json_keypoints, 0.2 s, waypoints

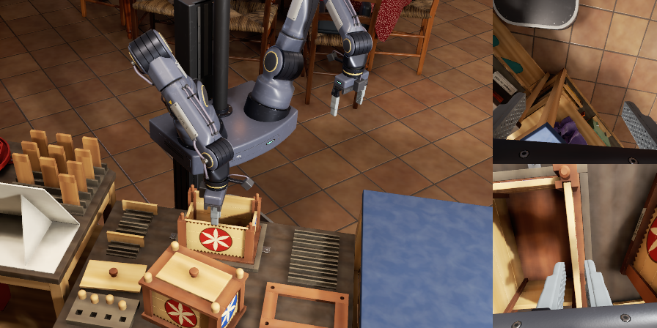R 401 -345 167, 0 0 -100, 66 -75 0, 21. L 332 240 282, 0 0 -100, 0 100 0, 110. Base. Camera 1396 -1118 1350, -59 52 -62, 63 77 4
{"right": {"points": [401.0, -344.4, 287.3, 387.7, -329.2, 167.2, 414.7, -359.9, 167.3]}, "left": {"points": [332.5, 239.9, 401.8, 332.2, 304.6, 281.6, 332.2, 174.6, 281.9]}, "base": [0.0, 0.0, 0.000]}

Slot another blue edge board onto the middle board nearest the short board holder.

{"right": {"points": [380.1, -362.8, 317.0, 366.6, -347.8, 196.9, 393.8, -378.4, 197.0]}, "left": {"points": [332.3, 240.1, 401.8, 332.1, 304.7, 281.6, 332.1, 174.7, 282.0]}, "base": [0.0, -0.2, 0.001]}
